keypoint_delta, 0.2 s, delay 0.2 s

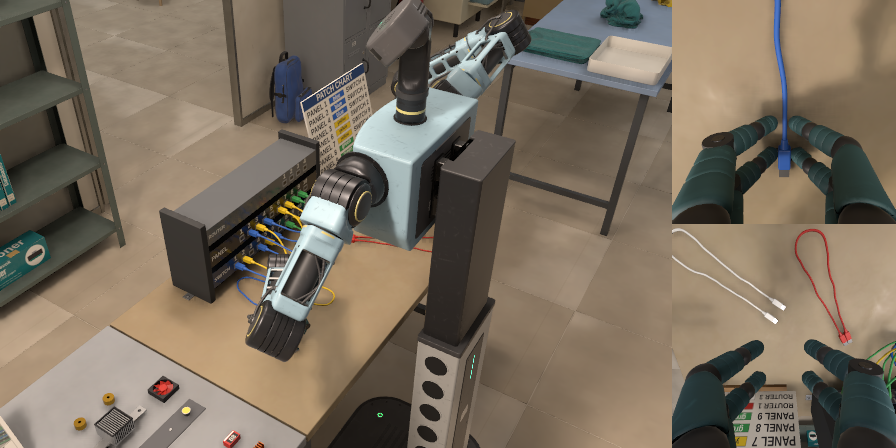R 186 990 1711, 0 100 0, -55 0 -84, 39, tips 18 -27 131, 19 28 131, -19 27 131, -19 -27 131. L -118 1203 1179, 0 100 0, 86 -1 50, 10, tips 19 12 131, 19 -14 131, -19 -14 131, -19 15 131. Base. Camera 1219, 0 59 81, 100 0 0

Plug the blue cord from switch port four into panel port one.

R500500500t500499500i500500500m500500500r500500500 L500500500491500495508500505t500492500i500508500m500501500r500501500 B500500500
